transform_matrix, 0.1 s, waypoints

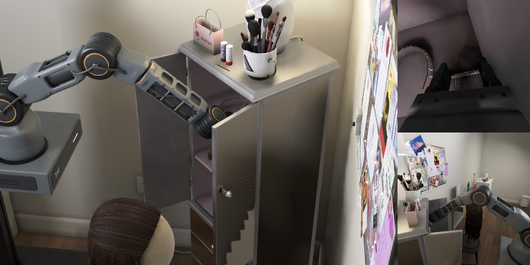R 745 106 22, 68 53 -50, 61 -79 0, 59. Camera 822 -1440 1127, -13 80 -58, 99 15 -2
matrix: 0.396 0.612 0.684 0.745 0.307 -0.791 0.530 0.106 0.865 0.000 -0.501 0.022; gripper: 0.059

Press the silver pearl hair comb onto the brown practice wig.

matrix: 0.405 0.610 0.681 0.743 0.305 -0.792 0.528 0.108 0.862 -0.006 -0.507 0.020; gripper: 0.049
